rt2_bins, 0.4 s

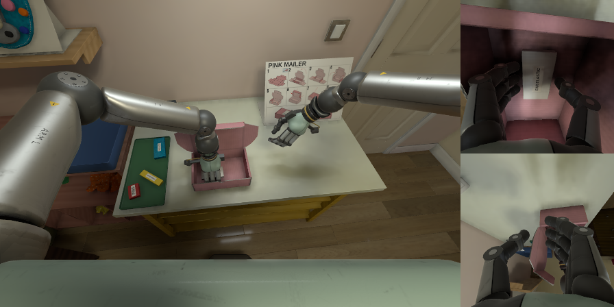R 601 -182 157, 10 54 -83, -100 4 -9, 26, tips 0 -23 145, 23 21 147, 0 21 147, -23 21 147. L 513 74 24, 8 0 -100, 99 12 8, 59, tips 0 39 145, 23 -37 147, 0 -38 146, -23 -38 147. Base. Head 0 55. Camera 128 -1 715, 57 0 -82, 0 -100 0

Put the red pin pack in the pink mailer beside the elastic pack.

0 128 128 128 128 128 128 201 128 128 128 128 128 128 128 128 128 128 128 128 128 128 145 128 128 128 132 128 128 128 128 128 128 128 128 128 128 128 128 128 128 128 128 128
